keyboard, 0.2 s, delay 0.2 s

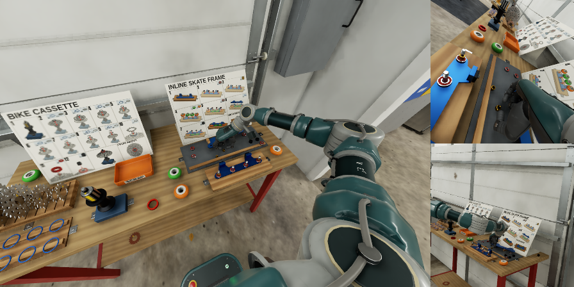R 41 548 457, 0 100 -1, -99 0 -10, 9, tips 18 29 106, 18 64 108, 6 43 74, -10 40 66, -21 39 59. Base. Head -23 48. Camera 567, 0 74 67, 100 0 0

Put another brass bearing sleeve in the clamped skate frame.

> f7
